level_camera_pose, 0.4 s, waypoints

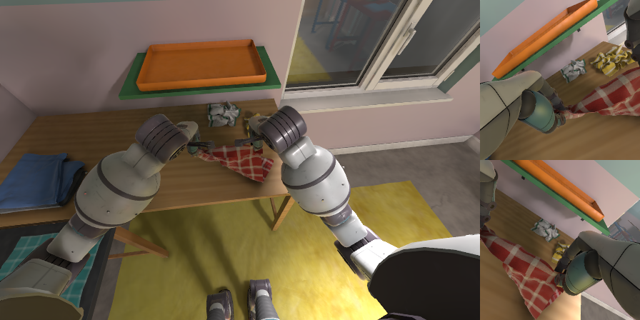R 57 504 424, -2 100 8, -11 -8 99, 0, tips 21 52 151, 29 70 153, 6 69 153. L -160 506 401, 0 100 8, 11 8 -99, 0, tips 21 -52 152, 30 -70 155, 6 -65 153. Base. Head -6 54. Camera 749, 0 81 58, 100 0 0
R514626356498600508489492599000t500500500i500500500m500500500 L460626350500600508511508401000t500500500i500500500m500500500 B500500500 E500500

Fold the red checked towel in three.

Rt504523490i500483493m500494497 L459626350500600508511508401000t504473488i499520492m501505498
